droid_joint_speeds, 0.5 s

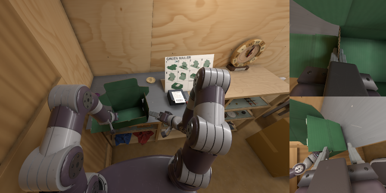R joints 25 20 33 137 -59 -66 53, 385 -149 996, 69 54 -49, -7 -62 -78, 62. L joints -11 18 39 110 10 -20 -3, 471 124 923, 54 -4 -84, -6 -100 1, 7. Torso joints 738. Base. Camera 19 -17 1612, 65 -13 -75, -19 -98 0

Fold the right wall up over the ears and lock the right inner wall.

[-0.89, -0.19, -0.09, -0.06, 0.98, 0.56, -0.15, 0.34, 0.00, 0.02, -0.01, 0.00, 0.00, -0.01, 0.00, 1.00, 0.002, 0.000, 0.000, 0.000]
